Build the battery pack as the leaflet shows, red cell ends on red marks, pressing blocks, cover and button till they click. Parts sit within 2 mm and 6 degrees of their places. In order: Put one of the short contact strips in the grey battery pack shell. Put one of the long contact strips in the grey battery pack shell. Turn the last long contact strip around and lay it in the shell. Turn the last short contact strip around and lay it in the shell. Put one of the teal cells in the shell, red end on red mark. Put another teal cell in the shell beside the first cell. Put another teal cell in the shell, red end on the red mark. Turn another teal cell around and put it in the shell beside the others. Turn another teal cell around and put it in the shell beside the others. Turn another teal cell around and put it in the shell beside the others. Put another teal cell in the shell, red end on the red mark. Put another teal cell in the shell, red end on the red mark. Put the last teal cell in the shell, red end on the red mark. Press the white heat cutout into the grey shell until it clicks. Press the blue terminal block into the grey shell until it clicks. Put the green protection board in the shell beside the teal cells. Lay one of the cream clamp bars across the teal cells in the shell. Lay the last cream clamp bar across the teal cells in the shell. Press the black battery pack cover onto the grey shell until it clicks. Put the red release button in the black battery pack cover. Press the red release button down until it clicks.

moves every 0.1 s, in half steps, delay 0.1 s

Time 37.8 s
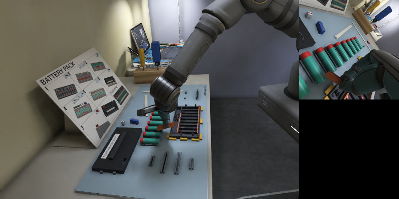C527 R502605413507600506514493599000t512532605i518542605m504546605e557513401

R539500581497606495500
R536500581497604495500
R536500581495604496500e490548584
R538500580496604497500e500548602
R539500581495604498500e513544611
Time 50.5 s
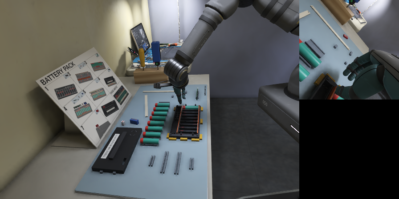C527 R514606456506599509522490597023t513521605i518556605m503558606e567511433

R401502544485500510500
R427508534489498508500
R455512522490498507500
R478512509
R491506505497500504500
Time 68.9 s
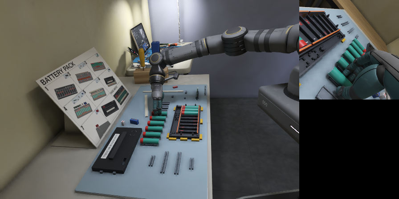C527 R495614445498599488479488403018t512523605i518554606m503554606e571552452

Rt500506499i500499499m500499499
Rt501503499i500497499m501497499
Rt501508498i499494498m501496498
Rt501511496i499490497m501494497
Rt501512496m500493497
hold
Rm500494498
hold
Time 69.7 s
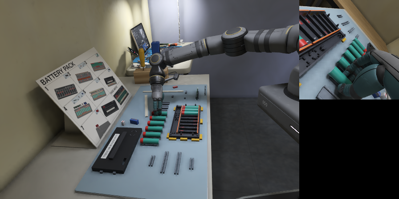C527 R495614445498599488479488403013t512527604i518553606m503553606e571553452

hold
R500486500
R500472500500502500500
R502460499500516500500
R506460499498536501500
R516468496499564503500e600456565
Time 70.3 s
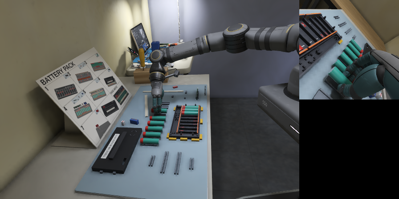C527 R495609445497599489471488405013t512526604i518552605m503552606e575548456

R525476491497586504500e630446565
R534482487498598505500
R536486483498602508500
R537494480499604507500
R538500478499602507500
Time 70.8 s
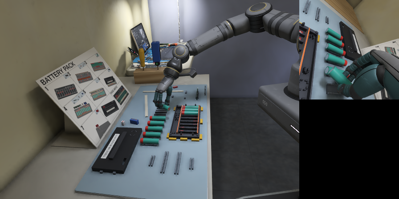C527 R501606443487599495417486446013t512526604i518552605m503552606e599530464

R537504476498602505500
R535500481499602507500e408328336
R530492489504606507500e405372322
R530488493508606507500
R530492493509606504500
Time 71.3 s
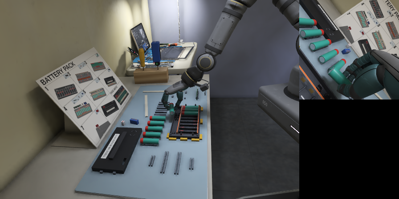C527 R509606439483598507404482520013t512526604i518552605m503552606e584498435

R533496489508606502500
R534500487506606499500e452500422
R534504482505604497500e451516447
R533506480504604495500e450528465
R532506479506604494500e447538476
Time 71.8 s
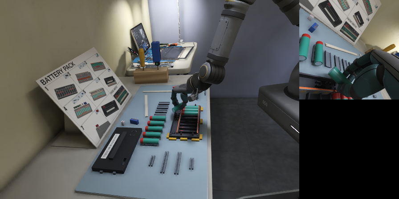C527 R516605438493597522446478581013t513526604i518552605m503552606e573497418

R532508479503604494500
R529510478503600494500
R524518481502586495500
R517522484502566495500
R508520489500540496500
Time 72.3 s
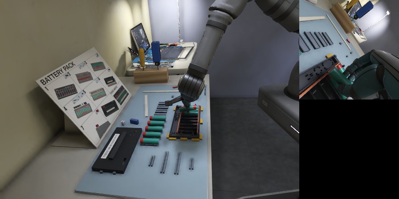C527 R523607435512596524510475596013t512526604i518552605m503552606e563507416

hold
hold
hold
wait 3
R499502503
R500506504
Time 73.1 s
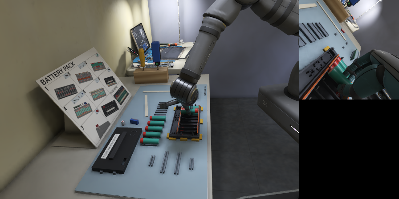C527 R524609434515596522517475595013t512526604i518552605m503552606e561509416

R498508505
R496508505
R495506503499500503500
R496506502501500506500
R500508500503500510500
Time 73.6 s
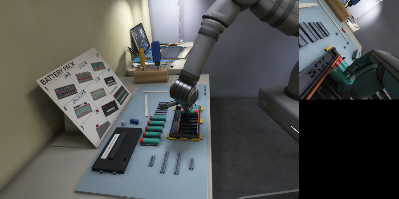C527 R523610434514596522517476595013t512526604i518552605m503552606e560510416

R504510500502500512500
R506510499502500512500
R504508500501500511500
R503504501502500508500
hold
